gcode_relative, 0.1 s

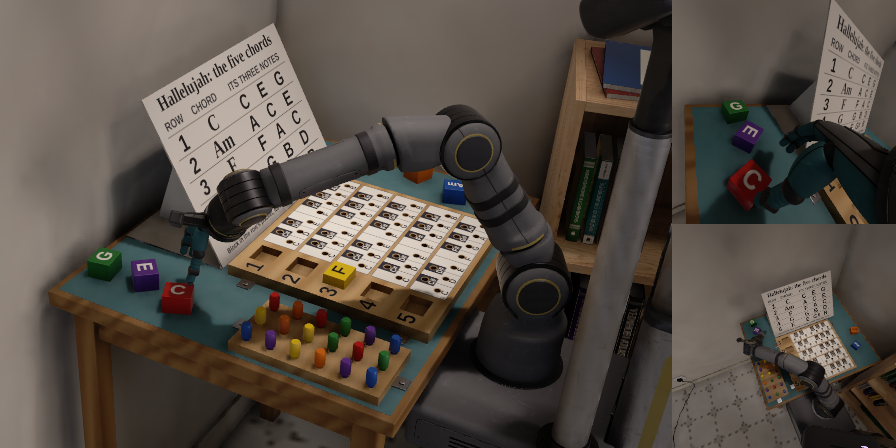R 538 208 73, 26 18 -95, 55 -83 0, 64, tips 13 1 105, 20 77 105, 5 78 106. Base. Camera -124 1269 918, 32 -79 -52, -91 -41 7

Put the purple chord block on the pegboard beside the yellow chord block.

G91 G1 X17.3 Y-0.3 Z-0.8 A0.6 B-0.7 C1.5 S63.9
